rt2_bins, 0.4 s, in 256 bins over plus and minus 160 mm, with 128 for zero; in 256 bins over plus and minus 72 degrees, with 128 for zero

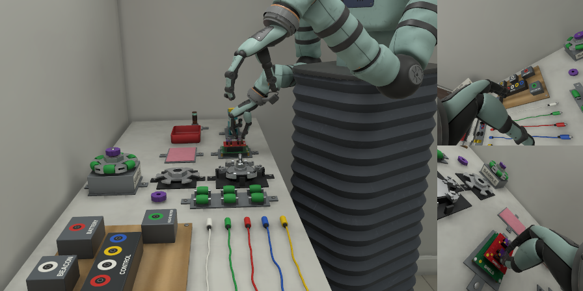R 275 -203 58, 0 0 -100, 85 -53 0, 0, tips 12 31 104, 13 49 104, 6 38 53. L 520 214 281, 0 0 -100, -100 0 0, 81, tips 13 10 103, 18 -89 104, 3 -90 105. Base. Camera 955 833 409, -48 -83 -29, -86 51 -3

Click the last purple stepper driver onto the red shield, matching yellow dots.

0 128 128 126 128 128 128 255 128 128 128 128 128 128 128 128 128 128 128 128 128 128 128 0 128 128 128 128 128 128 128 128 128 128 128 128
